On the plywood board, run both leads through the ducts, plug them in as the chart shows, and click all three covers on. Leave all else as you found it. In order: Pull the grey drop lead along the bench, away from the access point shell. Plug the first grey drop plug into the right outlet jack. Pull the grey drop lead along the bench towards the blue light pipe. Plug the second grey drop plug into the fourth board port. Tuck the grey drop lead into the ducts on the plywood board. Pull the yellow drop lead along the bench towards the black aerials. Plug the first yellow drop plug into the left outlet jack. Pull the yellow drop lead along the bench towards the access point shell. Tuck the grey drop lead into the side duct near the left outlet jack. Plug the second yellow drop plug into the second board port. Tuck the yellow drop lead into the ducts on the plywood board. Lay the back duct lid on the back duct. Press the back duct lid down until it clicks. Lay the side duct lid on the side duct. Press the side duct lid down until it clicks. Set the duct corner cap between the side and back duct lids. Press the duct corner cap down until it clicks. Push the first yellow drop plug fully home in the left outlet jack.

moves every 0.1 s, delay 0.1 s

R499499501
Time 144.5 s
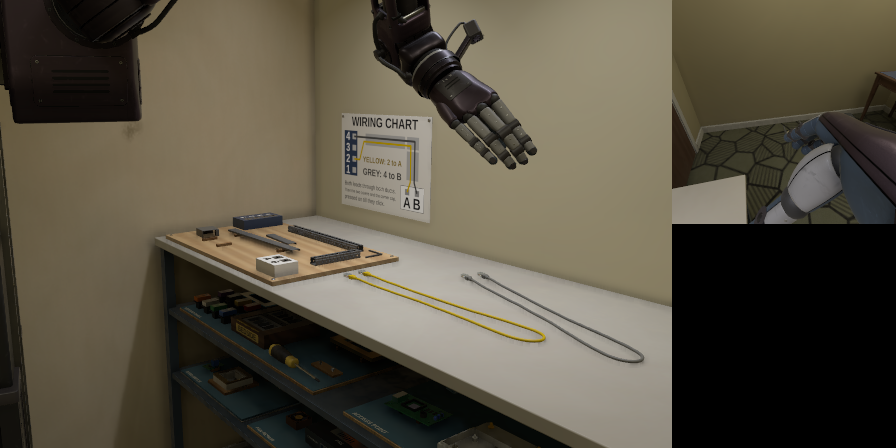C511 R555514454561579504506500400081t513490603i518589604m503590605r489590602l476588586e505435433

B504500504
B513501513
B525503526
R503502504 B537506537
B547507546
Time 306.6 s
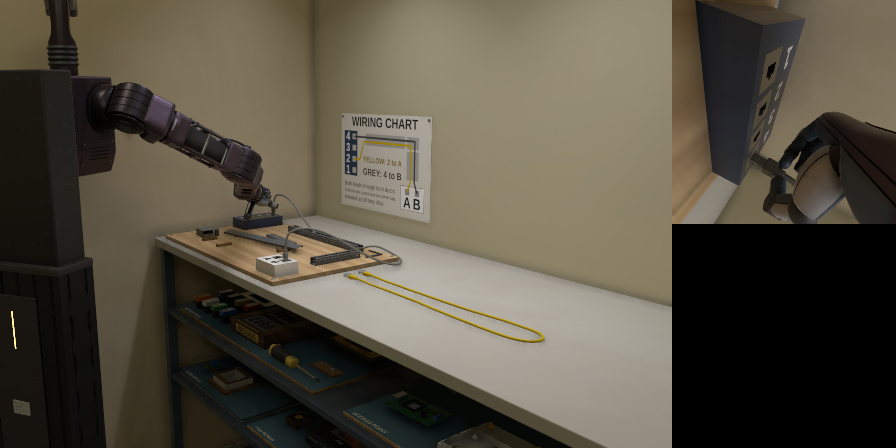C511 R453588777574541553441500581004t515524590i516546592m505536562r492534556l482533550e442544673

Rt501513494i502490492m500500498r500500498l500500498
Rt503523487i505482483m500500497l501500498
Rt505528480i507476476r500500497
Ri507475476m500500497l501500498
Rt505528479i507474475m500500497r500500498
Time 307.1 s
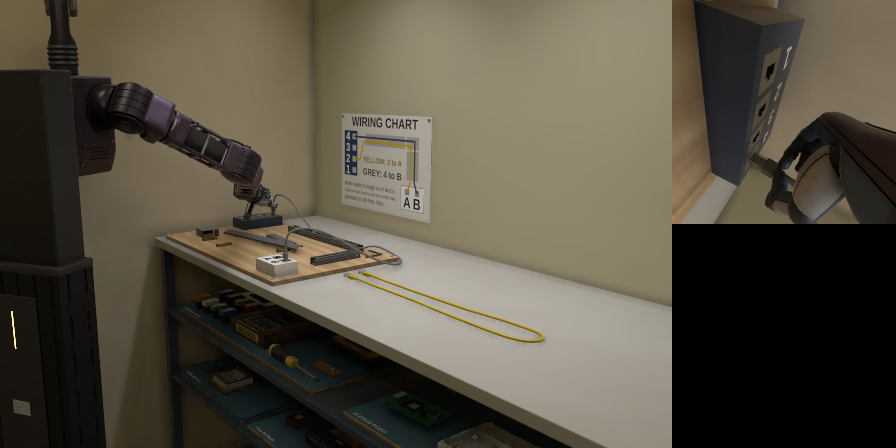C511 R453588777574541553441500581000t515529590i516545591m505536559r492534553l483533548e442544673

Rt505527479r500500498l500500498
Rt504525482i506476479m500500497r500500498l500500498
Rt503521486i505478483r500500498
R499500500t502517489i504481486m500500498r500500498l500500498
R499502500t502515491i504483488m500500498r500500498
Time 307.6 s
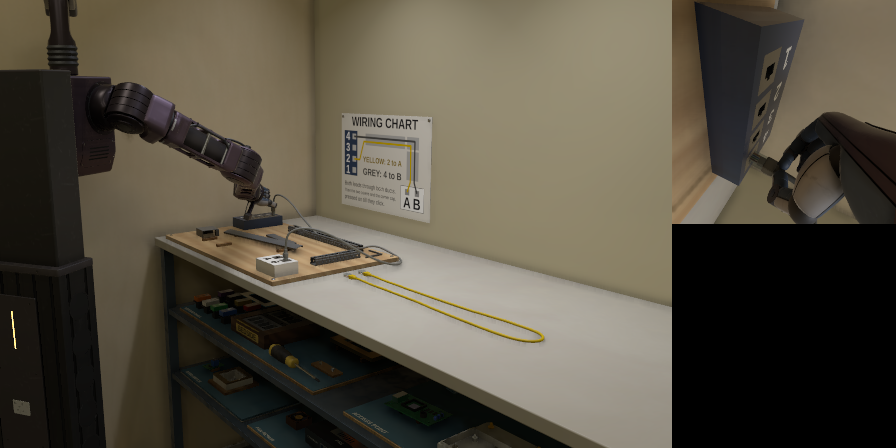C511 R453587777574541553441500581000t515530591i516545593m506537555r492534550l482533545e442544673

R499503500t503519488i505481485m500500498r500500498l500501498
Rt503521485i505479482m500501498
Rt504524482i506477479r499501499
Rt505526480i507475476l500501499
Rt505528477i507474473
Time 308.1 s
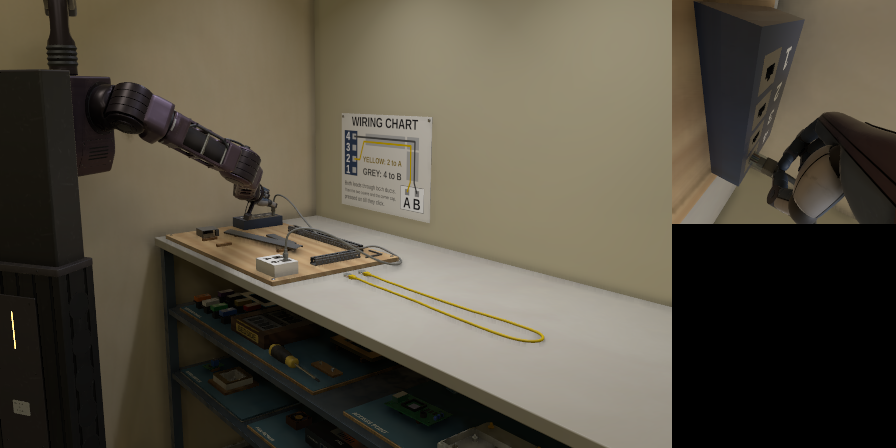C511 R453588777574541553441500581000t514530591i516545593m506537553r492534548l482534543e441544673

R499503500t506529475i508473471r500501499
R499505501l500501500
Rr500501499
R498505500
hold
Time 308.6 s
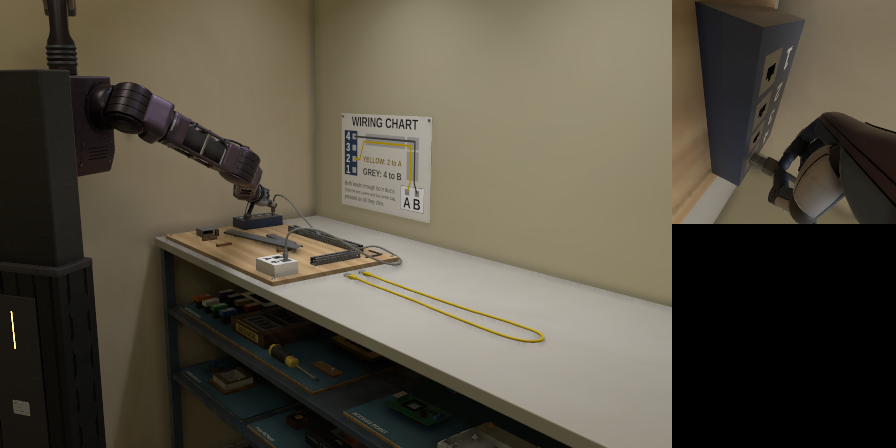C511 R453588777574541553442500581000t514531591i515546593m506537553r492535547l482535543e441544673

R499505501
hold
hold
R498506500
R498507500
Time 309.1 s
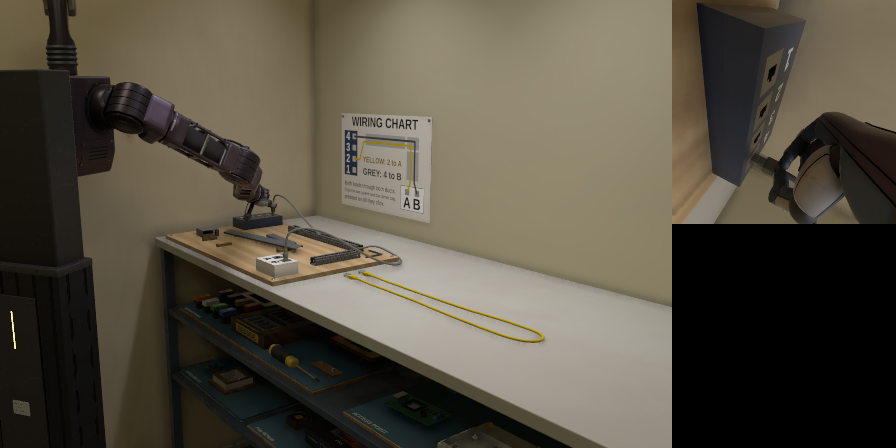C511 R453588777574541553441500581000t514531591i515546593m506537553r492536547l482535543e441544673

hold
hold
R499508499
R499510499
hold
